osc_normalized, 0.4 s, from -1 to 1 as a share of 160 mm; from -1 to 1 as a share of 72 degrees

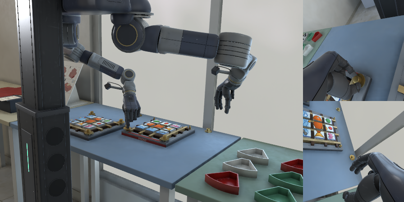R 545 -248 174, 0 -1 -100, 50 87 -1, 50, tips 15 14 125, 24 78 125, 7 79 126, -10 40 66, -21 39 60. L 345 130 48, -2 -1 -100, 50 86 -2, 5, tips 15 -33 124, 16 -61 125, 6 -44 66, -10 -42 58, -22 -41 52. Base. Camera -534 -953 491, 67 71 -23, 73 -68 2

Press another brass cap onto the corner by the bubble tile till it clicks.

[-0.002, -0.001, 0.001, 0.000, 0.000, 0.000, -0.04, 0.000, 0.000, 0.000, 0.000, 0.000, 0.000, 0.000, 0.000, 0.000, 0.000, 0.000, 0.000, 0.000, 0.000, 0.000, 0.001, 0.000, -0.068, 0.000, 0.000, 0.000, 1.00, 0.005, -0.020, -0.008, 0.001, 0.012, -0.007, 0.000, -0.006, -0.007, 0.000, 0.000, 0.000, 0.001, 0.003, 0.004, 0.000, 0.000, 0.000]
